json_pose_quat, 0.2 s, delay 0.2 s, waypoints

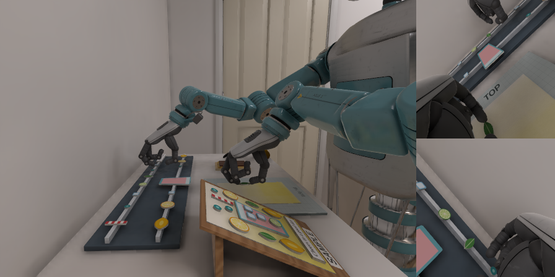R 674 -61 40, -1 0 -100, 99 15 -1, 16, tips 17 25 106, 17 69 108, 6 43 75. L 453 82 33, 0 0 -100, -100 1 0, 11, tips 18 -28 107, 18 -64 108, 6 -45 63. Base. Camera 554 576 234, -3 -98 -17, -100 3 -1
{"right": {"position": [0.674, -0.061, 0.040], "rotation": [0.004, -0.652, -0.758, 0.003], "gripper": 0.016, "thumb": [0.017, 0.025, 0.106], "index": [0.017, 0.069, 0.108], "middle": [0.006, 0.043, 0.075]}, "left": {"position": [0.453, 0.082, 0.033], "rotation": [0.000, -0.704, 0.710, -0.003], "gripper": 0.011, "thumb": [0.018, -0.028, 0.107], "index": [0.018, -0.064, 0.108], "middle": [0.006, -0.045, 0.063]}, "base": [0.000, 0.000, 0.000]}

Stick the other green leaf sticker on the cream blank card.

{"right": {"position": [0.704, -0.037, 0.033], "rotation": [0.000, -0.711, -0.703, -0.002], "index": [0.017, 0.070, 0.108], "middle": [0.006, 0.043, 0.074]}, "left": {"position": [0.426, 0.104, 0.019], "rotation": [0.000, -0.707, 0.707, 0.000], "gripper": 0.000, "thumb": [0.017, -0.030, 0.105], "index": [0.019, -0.059, 0.106], "middle": [0.006, -0.045, 0.064]}}
